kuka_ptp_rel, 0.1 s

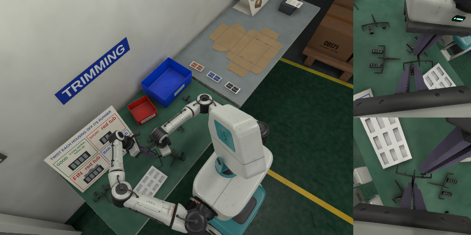R joints 79 5 -80 91 80 -99 19, 403 45 858, -1 0 -100, 91 -41 -1, 6. L joints 96 23 -112 65 137 -86 104, 460 91 863, -46 -34 -82, -86 40 32, 13. Torso joints 302. Base. Camera 22 319 2141, 33 -34 -88, -77 -63 -4

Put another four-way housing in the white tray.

R: PTP_REL {A1 0.22, A2 1.79, A3 0.40, A4 2.24, A5 0.31, A6 -0.57, A7 -0.09}
R: GRIP(0.4)
L: PTP_REL {A1 0.26, A2 1.39, A3 0.04, A4 -0.06, A5 -0.39, A6 -0.79, A7 -0.57}
L: GRIP(0.0)
